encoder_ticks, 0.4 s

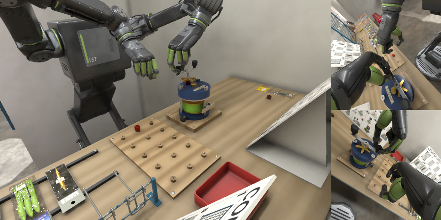R joints 126 14 -107 122 -101 73 -74, 384 23 173, 0 0 -100, 100 9 0, 13, tips 18 27 106, 18 67 108, 6 43 74, -10 40 66, -22 39 60. L joints 113 39 -106 87 140 -71 -54, 459 111 206, -9 2 -100, 10 99 1, 12, tips 15 -34 124, 25 -61 125, 6 -60 125, -10 -43 56, -22 -42 50. Torso joints 358. Base. Camera 920 -343 408, -67 55 -49, 66 75 -7
3485,2204,829,3439,897,2878,1209,13,18,27,106,18,67,108,6,43,74,-10,40,66,-22,39,60,3339,2491,841,3034,3644,1236,1432,12,15,-34,124,25,-61,125,6,-60,125,-10,-43,56,-22,-42,50,358,0,0,2048

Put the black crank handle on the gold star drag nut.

3485,2204,829,3439,897,2878,1210,14,18,26,106,17,68,108,6,44,74,-10,40,66,-21,39,59,3345,2474,834,3016,3637,1222,1445,0,19,-55,116,22,-49,121,6,-52,120,-10,-43,56,-22,-42,50,358,0,0,2048
